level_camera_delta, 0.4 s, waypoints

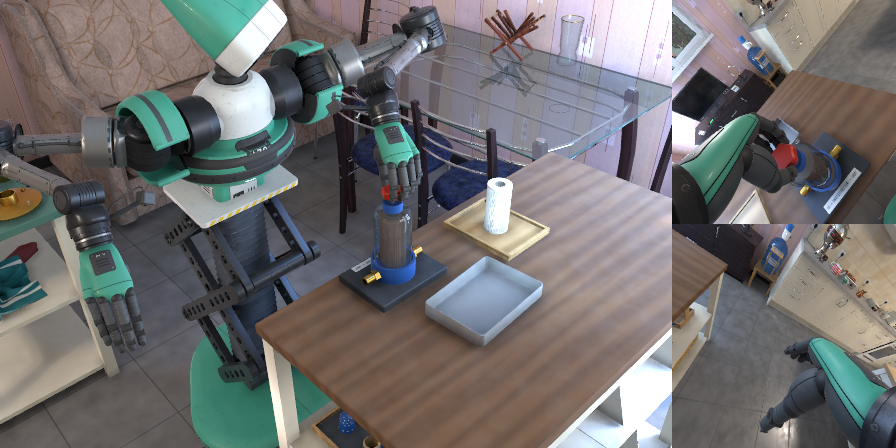R -391 757 838, 1 100 0, 45 0 -89, 96, tips 15 -12 123, 21 106 124, 4 106 125, -13 107 122, -28 104 102. L 73 734 1177, -1 100 0, -34 -1 94, 35, tips 14 -23 124, 21 -72 125, 4 -74 125, -13 -68 121, -28 -69 110. Base. Camera 968, -3 57 82, 100 5 0

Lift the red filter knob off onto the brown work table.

R500501499t500500500 L503499495500408499485t503475493i500515497m501511497r500499500l500500500
